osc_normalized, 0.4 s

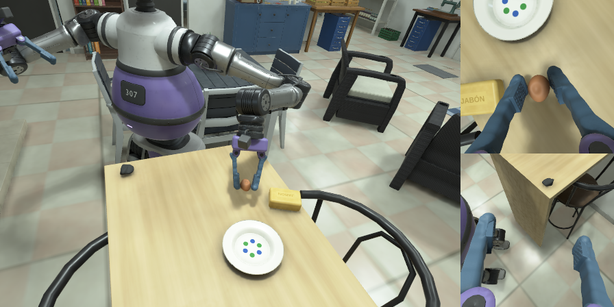R 448 -81 227, -2 78 -63, 98 -12 -18, 100. L 424 570 64, 47 20 -86, 39 -92 0, 28. Camera 920 694 552, -74 -26 -61, -40 91 9

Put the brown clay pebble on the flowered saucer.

[0.000, 0.000, 0.000, 0.000, 0.000, 0.000, -1.00, 0.497, 0.298, -0.041, 0.001, 0.013, -0.096, 0.69]
